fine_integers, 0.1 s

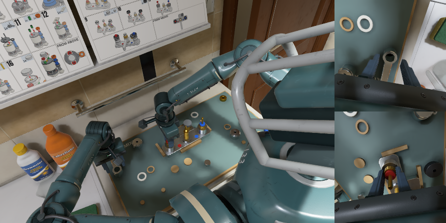R 456 81 914, 0 0 -100, 100 -8 0, 26. L 478 305 905, 0 0 -100, 7 100 0, 50. Base. Camera -57 310 1661, 63 -29 -72, -50 -86 -9
45589,8144,91361,-23100,-21289,-48,2649,47826,30451,90462,1030,31367,41,4971,0,0,0

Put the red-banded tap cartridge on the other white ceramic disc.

45703,7877,91068,-23176,-21321,-3,0,47865,30432,90439,1030,31374,43,4971,12,6,2
